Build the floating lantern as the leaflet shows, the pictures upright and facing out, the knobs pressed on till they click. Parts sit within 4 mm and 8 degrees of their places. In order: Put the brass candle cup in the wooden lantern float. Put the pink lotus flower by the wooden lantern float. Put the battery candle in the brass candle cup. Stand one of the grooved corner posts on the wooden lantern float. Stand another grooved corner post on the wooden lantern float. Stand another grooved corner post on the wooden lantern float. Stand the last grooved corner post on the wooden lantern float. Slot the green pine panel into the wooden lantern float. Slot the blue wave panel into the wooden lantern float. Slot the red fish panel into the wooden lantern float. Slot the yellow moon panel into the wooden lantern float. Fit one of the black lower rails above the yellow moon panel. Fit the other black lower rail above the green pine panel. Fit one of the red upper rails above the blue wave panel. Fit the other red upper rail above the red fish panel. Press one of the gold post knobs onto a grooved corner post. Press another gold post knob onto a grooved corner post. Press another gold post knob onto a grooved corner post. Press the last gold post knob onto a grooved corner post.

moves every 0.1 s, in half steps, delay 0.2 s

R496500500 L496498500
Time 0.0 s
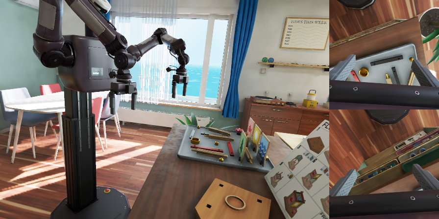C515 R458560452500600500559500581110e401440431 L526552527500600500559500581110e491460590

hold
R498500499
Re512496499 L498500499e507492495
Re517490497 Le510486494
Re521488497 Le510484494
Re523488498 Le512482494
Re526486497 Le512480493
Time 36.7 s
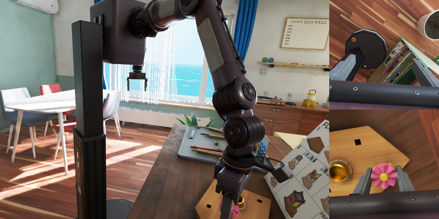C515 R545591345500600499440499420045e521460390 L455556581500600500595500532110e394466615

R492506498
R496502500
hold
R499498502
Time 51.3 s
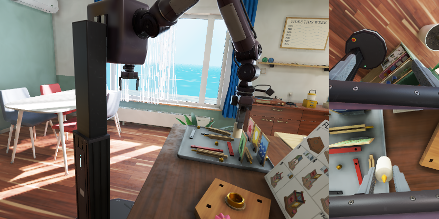C515 R578563428499600500477500403033e533437408 L440557583500600500589500546110e375466607

R457530391e492500494
R459532392
R465532392
R467532389
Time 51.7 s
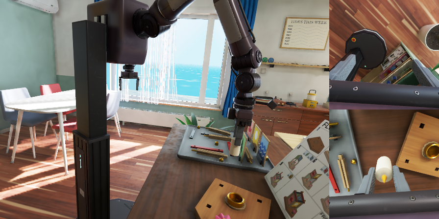C515 R569570404499600500477500403033e529435407 L440556583500600500589500546110e375466607

R469532390
R472532396
R478530416
R486526442
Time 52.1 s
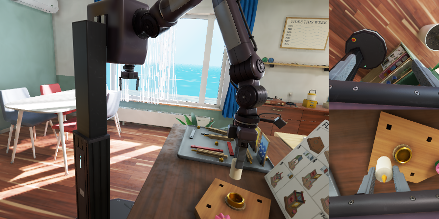C515 R561579376499600501477500403033e532443405 L440556583500600500589500546110e375466607

R491518472
R495508491
hold
hold
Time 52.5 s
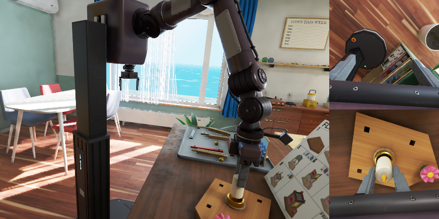C515 R560583369499600500478500403033e535449405 L440556583500600500589500546110e375466607

hold
R496500500
hold
R499502502
R500506500
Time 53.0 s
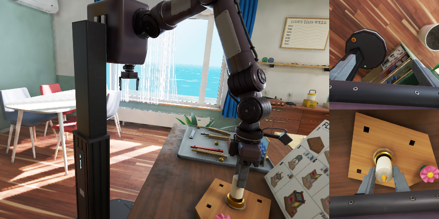C515 R560584369500600500477500403033e535450405 L440557583500600500589500546110e375466607

R498508499
R497508501
R498506499
R498506499
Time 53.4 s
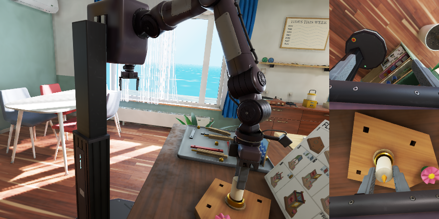C515 R560585369499600500477500403033e536452406 L440556583500600500589500546110e375466607

R497506501
R497508501
R496508498
R496506498
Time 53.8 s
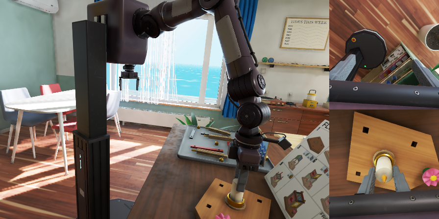C515 R560587369500600500477500403033e536454406 L440556583500600500589500546110e375466607

R498506499
R497506501
R497504501
hold
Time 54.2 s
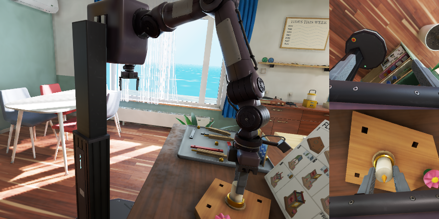C515 R560589369500600500477500403033e537455406 L440556583500600500589500546110e375466607

hold
hold
hold
R498498499500500500514
hold
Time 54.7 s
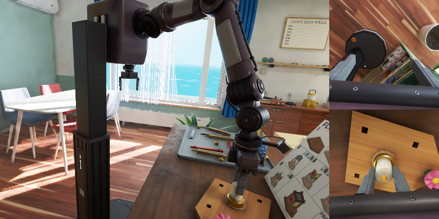C515 R560589369500600500477500403033e537456406 L440557583500600500589500546110e375466607

hold
R496498500
hold
hold
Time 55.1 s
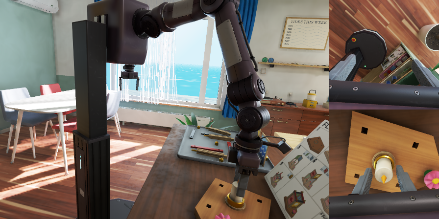C515 R560589369499600500477500403047e537456406 L440556583500600500589500546110e375466607

hold
R498478499 L529502505500512500460
R496456505500500500494 L563506512500528500460
R494438535501504503500 L589508518500544500460e603486530
R491430573503506508500 L602510522500554500500
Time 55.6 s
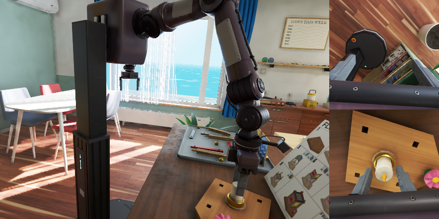C515 R560588369499600500477500403047e537454406 L443557583500600500590500543110e378466608

R485442601505508513500 L606510524501560498460e611488513
R480460619506510516500 L603510521499564497460
R481472624506510516500 L601506520501566498466
R480474626506510516500 L601508520501566498500
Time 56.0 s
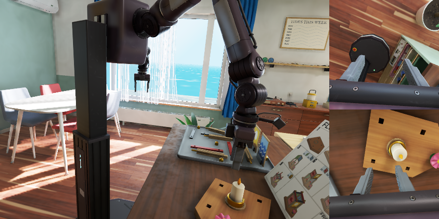C515 R558574386493600502472500404041e530436407 L468560588499600500600501499070e407463613

R478476625507510517500 L603508521501566498500
R481474624507512517500 L605508522501564498500
R480474626507512517500 L606508520501560498500e601494464
R480474626507512517500 L601508520501554498500e599494456
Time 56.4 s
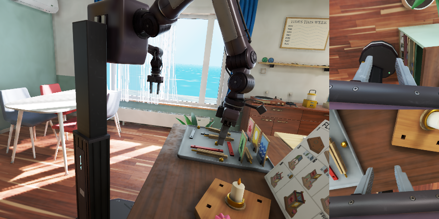C515 R555568410483598506466500406041e529432408 L489561592499600500590500456037e423463610

R480474626509512518500 L581506517501538498500
R480472626509512518500 L557504512501522498500
R480472626509512518500 L528502507501510498500
R480472626509510518500
